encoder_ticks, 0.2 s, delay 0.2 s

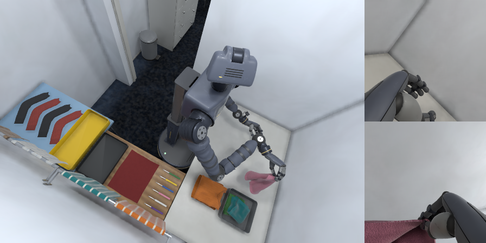R joints 44 10 -66 100 -49 -102 26, 586 -103 1203, 47 -79 -39, 81 21 55, 0, tips 12 44 124, 22 50 126, 2 53 127, -12 47 122, -27 49 109. L joints -21 18 -11 100 64 10 33, 475 197 977, 72 -68 -17, -69 -73 -1, 40, tips 15 -19 124, 21 -74 126, 4 -75 125, -13 -75 122, -28 -77 109. Torso joints 891. Base. Camera 96 -499 2085, -12 37 -92, 82 56 12
2544,2163,1294,3183,1485,883,2339,0,12,44,124,22,50,126,2,53,127,-12,47,122,-27,49,109,1806,2251,1920,3189,2782,2167,2427,40,15,-19,124,21,-74,126,4,-75,125,-13,-75,122,-28,-77,109,891,0,0,2048

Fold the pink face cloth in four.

2537,2189,1292,3224,1508,920,2333,0,22,87,95,18,23,111,6,34,117,-12,47,122,-28,49,109,1806,2243,1920,3189,2780,2164,2420,35,15,-21,124,21,-72,126,4,-73,125,-13,-70,122,-28,-72,109,891,0,0,2048
